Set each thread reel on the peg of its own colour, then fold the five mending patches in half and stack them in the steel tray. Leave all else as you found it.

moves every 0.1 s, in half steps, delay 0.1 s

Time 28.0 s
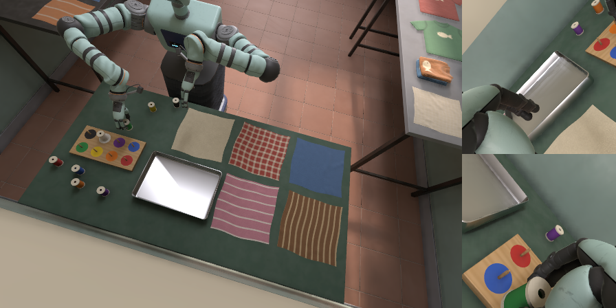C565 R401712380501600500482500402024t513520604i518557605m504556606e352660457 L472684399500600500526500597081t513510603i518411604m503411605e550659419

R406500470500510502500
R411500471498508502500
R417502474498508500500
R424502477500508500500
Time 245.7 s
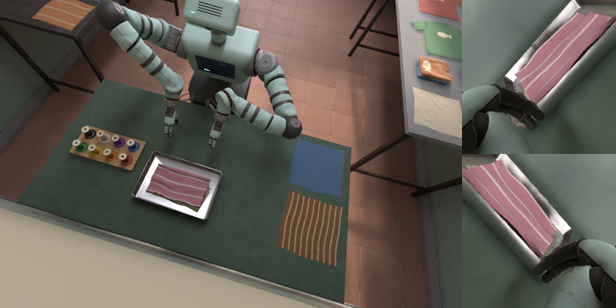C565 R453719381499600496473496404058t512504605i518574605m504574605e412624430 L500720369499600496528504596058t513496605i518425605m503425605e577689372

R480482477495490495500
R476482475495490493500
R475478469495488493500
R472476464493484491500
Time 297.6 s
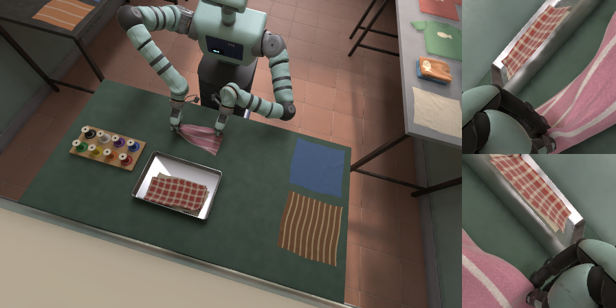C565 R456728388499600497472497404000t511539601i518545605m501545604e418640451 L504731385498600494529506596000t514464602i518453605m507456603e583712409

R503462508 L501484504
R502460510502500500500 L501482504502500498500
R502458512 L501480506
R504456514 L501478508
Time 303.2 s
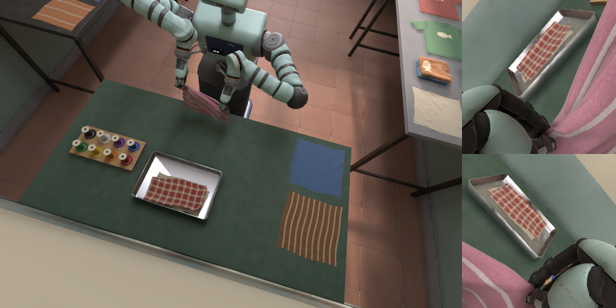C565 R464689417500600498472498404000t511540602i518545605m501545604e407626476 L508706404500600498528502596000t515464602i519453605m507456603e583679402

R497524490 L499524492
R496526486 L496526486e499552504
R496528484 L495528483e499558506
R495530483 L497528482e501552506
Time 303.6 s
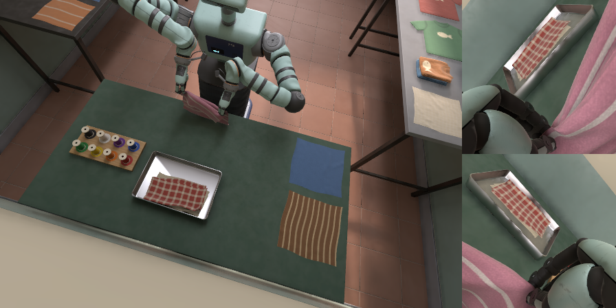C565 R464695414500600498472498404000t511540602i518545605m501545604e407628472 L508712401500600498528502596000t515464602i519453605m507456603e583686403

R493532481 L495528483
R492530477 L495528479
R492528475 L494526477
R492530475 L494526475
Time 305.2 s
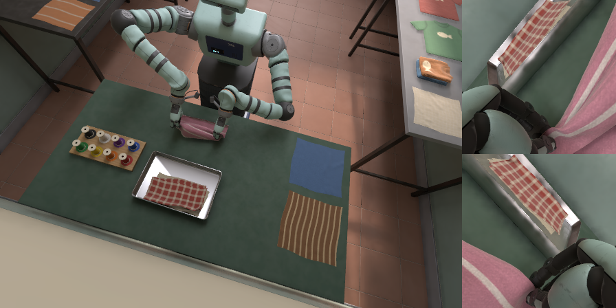C565 R457724389500600499472499404000t511540602i518545605m501545604e410646454 L503731382500600498528502596000t515464602i519453605m507456603e581711408

R494522477 L499500494
R495520479 L499498496
R495518481 L500498498
R493516483 L498498498
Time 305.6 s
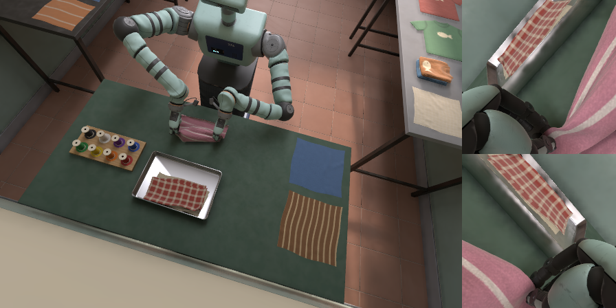C565 R455730384500600499472499404000t511540602i518545605m501545604e411651450 L503732381500600498528502596000t515464602i519453605m507456603e580711409

R494514485 L498496498
R496512484
R496510486 L500496500
R498510488 L500498500
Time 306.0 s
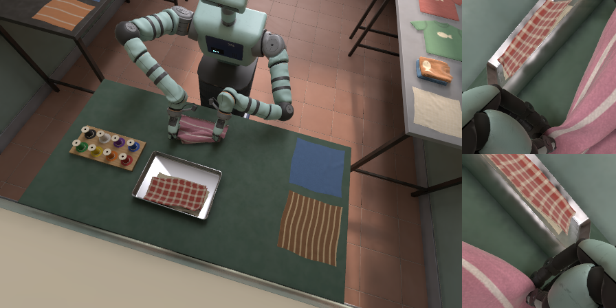C565 R454734380500600499472499404000t511540602i518545605m501545604e412654448 L502732380500600498528502596000t515464602i519453605m507456603e580711408

R498508488 L498496500
R496506488 L498496500
R497506490
R497506492 L500498500
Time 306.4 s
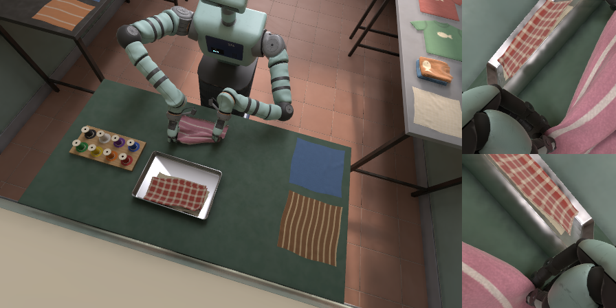C565 R453736376500600498472498404000t511540602i518545605m501545604e413656447 L502732379500600498528502596000t515464602i519453605m507456603e580711408

R497504492
R499502496 L500496502
R500498500
hold
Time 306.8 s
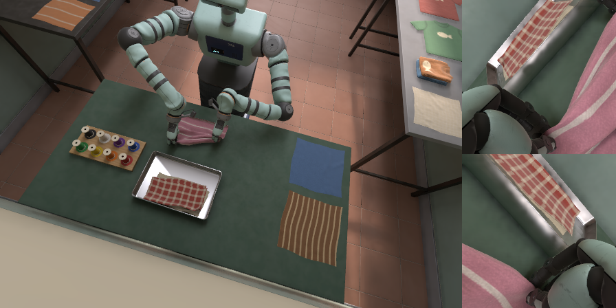C565 R453737375500600498472498404000t511540602i518545605m501545604e413658446 L502732379500600498528502596000t515464602i519453605m507456603e580711408

hold
Rm503489495
Rt505520489i498484492m503494497
Rt503499499i499501498m502504500
Rt502483502i499512500m501511501
Rt502479503i499514500m501513501
Rt501481503i500513501m502510501
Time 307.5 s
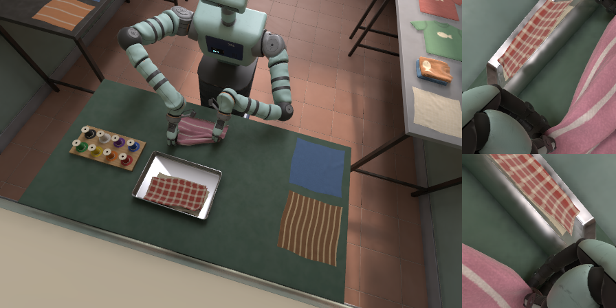C565 R453737375500600498472498404008t512531603i518551604m502553605e413658446 L502732379500600498528502596000t515464602i519453605m507456603e580711408

Rt500492501i500505500m501504500
Ri500501500
Rt500501500i500499500
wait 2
R500490502t500499500
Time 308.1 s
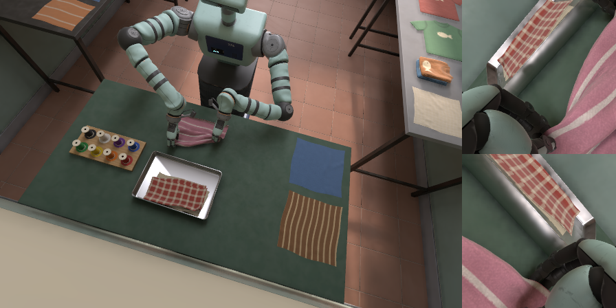C565 R453737375500600498472498404027t513519605i518559605m503559605e413658446 L502732379500600498528502596000t515464602i519453605m507456603e580711408

R500482502t500498500i500502500m500502500
R501476504
R501474504498502500500t500498500i500503500m500503500
R501474506t500496500i500504500m500504500
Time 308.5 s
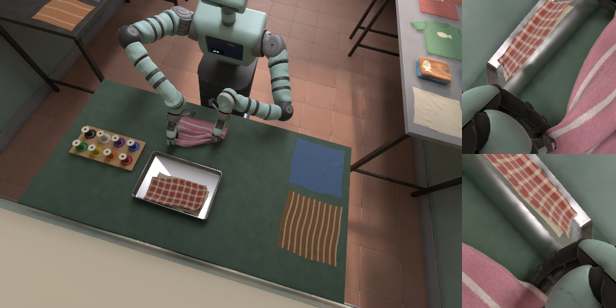C565 R453735375500600498472498404030t513518605i518560605m503560605e413656447 L502732379500600498528502596000t515464602i519453605m507456603e580711408

R503476510498500502500t500497500i500502500m500502500
R506480523t500493500i500507500m500507500
R507486535498500500500t500498500i500502500m500502500
R510492537t500493500i500506500m500506500
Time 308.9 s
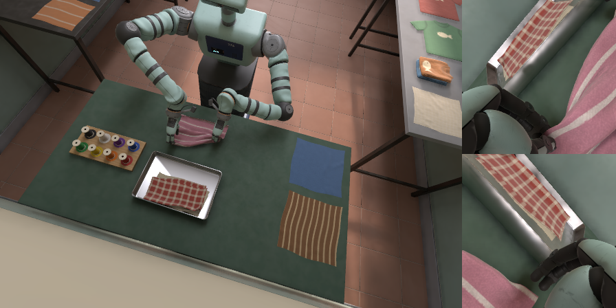C565 R453730377499600497471497404038t512514605i518565605m503565605e412653448 L502732379500600498528502596000t515464602i519453605m507456603e580711408

R507500533t500498500i500502500m500502500
R506506527t500493500i500507500m500507500
R505508521t500498500i500502500m500502500
R505510517t500495500i500505500m500505500
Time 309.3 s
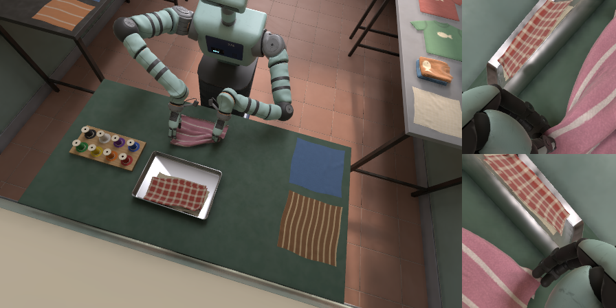C565 R455730384499600496471496404048t512509605i518570605m503570605e411651450 L502732379500600498528502596000t515464602i519453605m507456603e580711408

R502508514i500503500
R501504508e507500495
Re506496497
hold
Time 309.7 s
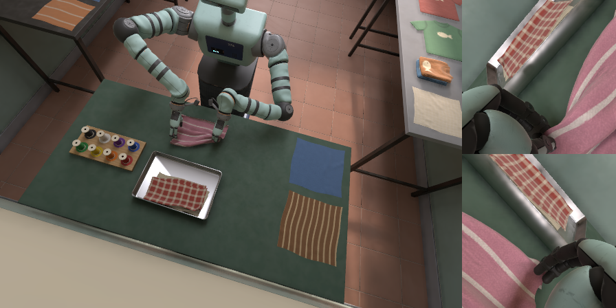C565 R456732387499600496471496404057t512505605i518574605m503574605e411651450 L502732379500600498528502596000t515464602i519453605m507456603e580711408

hold
R500500502
R500506502
R501512504
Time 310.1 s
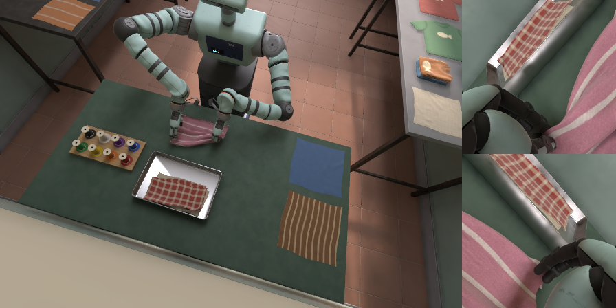C565 R456733387499600496471496404058t512504605i518575605m503575605e411651450 L502732379500600498528502596000t515464602i519453605m507456603e580711408

R501516504
R500514502
R500508502
R500502502
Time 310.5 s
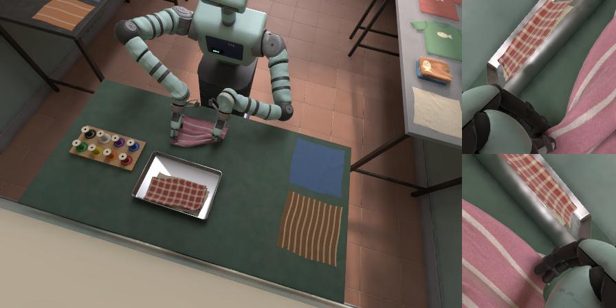C565 R456736387499600496471496404058t512504605i518575605m503575605e412653449 L502732379500600498528502596000t515464602i519453605m507456603e580711408

hold
hold
R500498502
R500504502
R500510502
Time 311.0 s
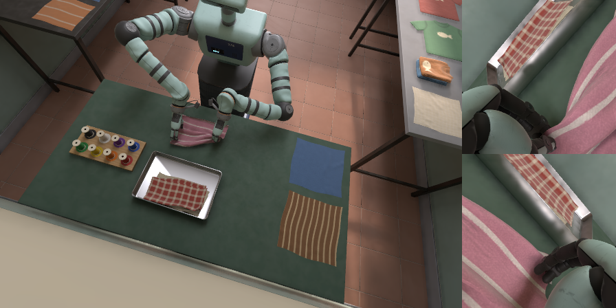C565 R456737387499600496471496404058t512504605i518575605m503575605e412654448 L502732379500600498528502596000t515464602i519453605m507456603e580711408

R500508502
R500504502
R500506502t501500500
hold
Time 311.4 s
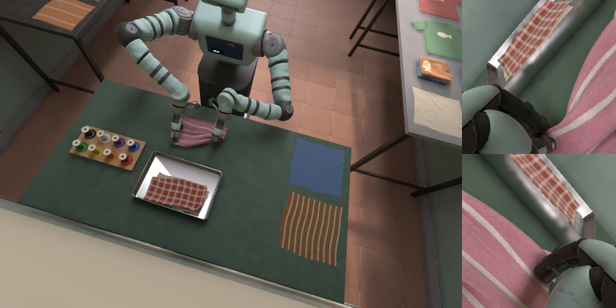C565 R456739387499600496471496404058t512504605i518575605m503575605e412655448 L502732379500600498528502596000t515464602i519453605m507456603e580711408

R500504502
hold
Rt502499500
Rt501501500i500498500m500498500
R500502502t501506500i500496500
Rt501503500i500498500
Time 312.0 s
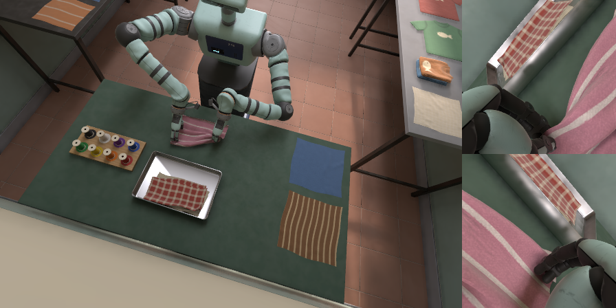C565 R456739387499600497471497404058t512504604i518574605m503574605e412655448 L502732379500600498528502596000t515464602i519453605m507456603e580711408

Rt501507500i500496500m500498500
Rt502519499i500489500m501494500
Rt501505500i500498500m500499500
R498502500t502515499i500494499m500496499
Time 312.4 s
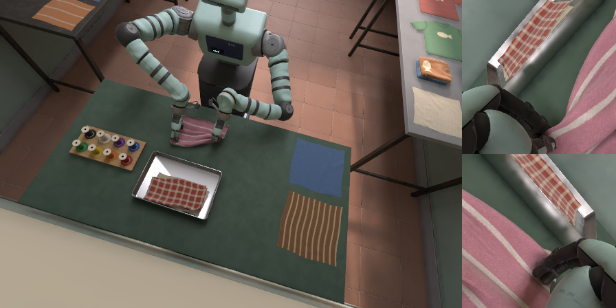C565 R456739387499600497471497404051t511506604i518568605m503571605e412655448 L502732379500600498528502596000t515464602i519453605m507456603e580711408

Rt501502500i500503500m500499500
Rt501500500i500501500m500498500
Rt501505500i500498500
Rt501513499i500492499m500497500
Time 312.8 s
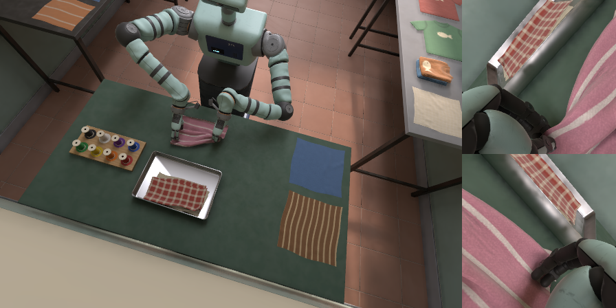C565 R456739387499600497471497404047t512508604i518567605m503568605e412655448 L502732379500600498528502596000t515464602i519453605m507456603e580711408

Rt501503500i500499500m500500501
Rt501513500i500495500m500496500
Rt501501500i500503500m500498500
Rt501511499i500496499m500497499
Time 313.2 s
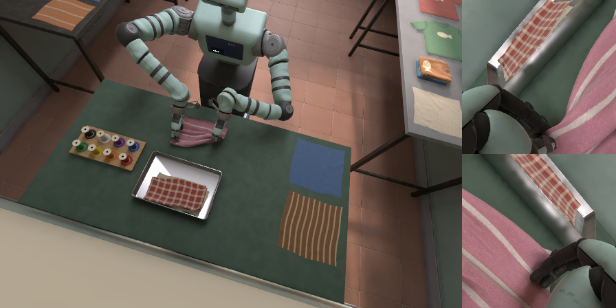C565 R456739387499600497471497404043t512509604i518562605m503567605e412655448 L502732379500600498528502596000t515464602i519453605m507456603e580711408

Rt502520497i500490498m500495499
R500504500t502527495i500486497m500493498
Rt504536489i499481494m500489497
Rt503527491i499486496m500491498
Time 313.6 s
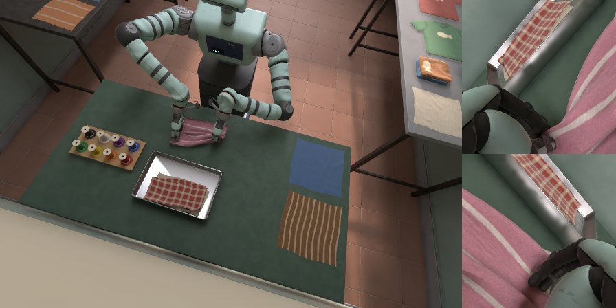C565 R456739387499600497471497404024t513520603i518552603m503560604e412655448 L502732379500600498528502596000t515464602i519453605m507456603e580711408

Rt501509497i500494499
R500500502t500501501i500497501m500498501
R500504502t500498502i500498501
Rt500496502i500499501m500499502
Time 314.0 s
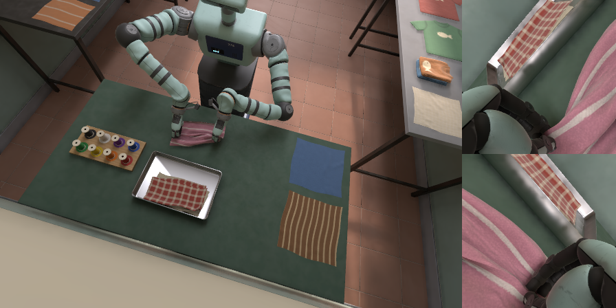C565 R456739387499600496471496404002t514535600i517546603m503553603e412655448 L502732379500600498528502596000t515464602i519453605m507456603e580711408

R499506504t500496502i500500501
Rt500496502
Rt500495502i500503501m500501501
R501506504t500491502i500509501m500504501
Rt500488502i500512501m500506501
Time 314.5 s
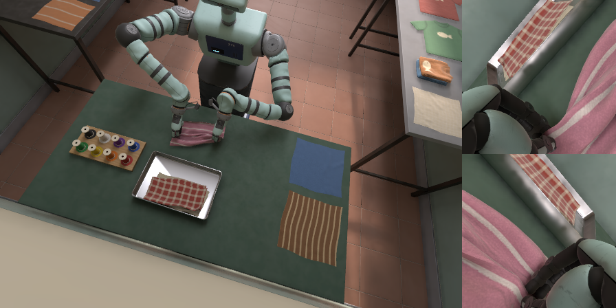C565 R456739387499600496471495404005t513532602i517546604m503552604e412655448 L502732379500600498528502596000t515464602i519453605m507456603e580711408

R500504502t500487502i501512501m500507501
Rt500485503i501511502m500507502
Rt500485503i501509502m500506502
Rt500484503m500506501
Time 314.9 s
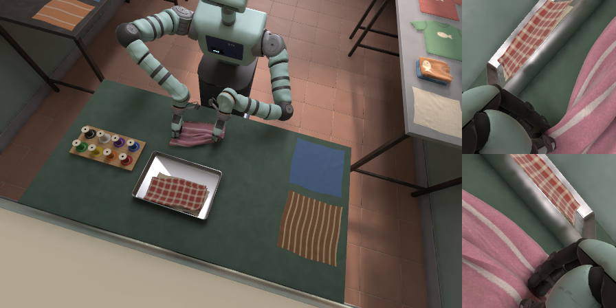C565 R456739387499600496471496404015t513529602i518556604m503556604e412655448 L502732379500600498528502596000t515464602i519453605m507456603e580711408

R499504504t500486503i500504501m500503501
R499504504t500486503
R501502506t500497501i500498500m500499500
R501504506t500505499i500492498m500496499
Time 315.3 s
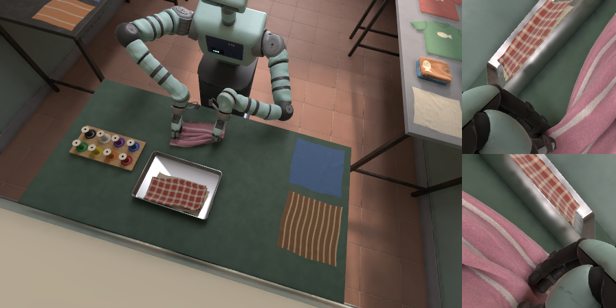C565 R456739386499600496471496404022t513526604i518561606m504560606e412655448 L502732379500600498528502596000t515464602i519453605m507456603e580711408

Rt501512496i499487497m500493498
Rt502522491i499483494m500490496
Rt504528486i499482493m500489496
Rt503523487i499484493m500490497
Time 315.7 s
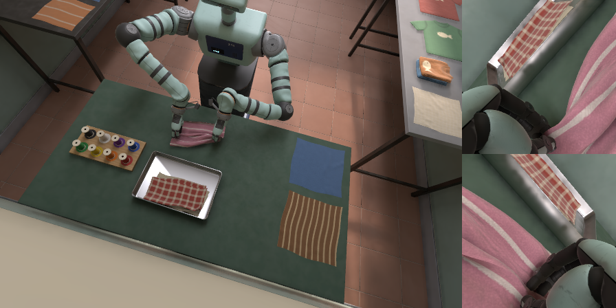C565 R456739387499600496471496404003t514536601i517548603m504554604e412655448 L502732379500600498528502596000t515464602i519453605m507456603e580711408

R500500502t503520489i499485494
R500502502t503517492i501486495
Rt504512495i503490497m501497500
Rt502507498i503493498m501499500
